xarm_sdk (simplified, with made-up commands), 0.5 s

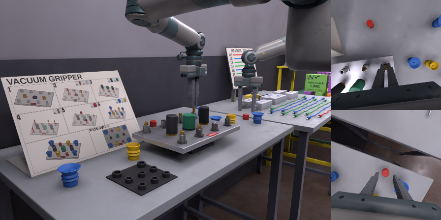R 490 -473 54, 0 0 -100, -98 -21 0, 52. L 555 -107 121, 0 0 -100, 0 -100 0, 10. Base. Camera -118 797 340, 66 -72 -21, -74 -68 0
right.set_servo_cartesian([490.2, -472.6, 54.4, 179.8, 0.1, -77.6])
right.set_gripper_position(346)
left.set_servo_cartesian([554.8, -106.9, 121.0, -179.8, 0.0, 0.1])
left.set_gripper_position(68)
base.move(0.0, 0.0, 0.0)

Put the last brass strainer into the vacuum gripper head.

right.set_servo_cartesian([490.3, -472.7, 54.3, 179.8, 0.1, -77.6])
left.set_servo_cartesian([554.6, -106.2, 104.4, -179.7, 0.1, 0.1])
left.set_gripper_position(1)
